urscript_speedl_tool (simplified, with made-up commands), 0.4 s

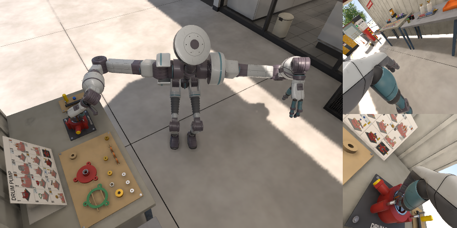R -645 1146 959, -24 94 25, -91 -13 -40, 0, tips 21 47 153, 25 69 155, 9 56 78. L 706 971 909, 0 100 0, -2 0 100, 119, tips 21 14 152, 30 -130 154, 6 -130 154. Base. Camera 1230, 0 75 66, 100 0 0

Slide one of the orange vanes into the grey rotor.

right: speedl(in_tool([-0.003, 0.001, -0.008, 0.00, -0.01, 0.00]), a=5)
right: rq_move(255)
right: set_thumb([-0.002, -0.013, 0.003])
right: set_index([-0.001, 0.012, 0.003])
right: set_middle([0.000, 0.000, 0.000])
left: speedl(in_tool([0.000, 0.000, 0.000, 0.00, 0.00, 0.00]), a=5)
left: rq_move(0)
left: set_thumb([0.000, 0.000, 0.000])
left: set_index([0.000, 0.000, 0.000])
left: set_middle([0.000, 0.000, 0.000])
set_base([0.000, 0.000, 0.000])
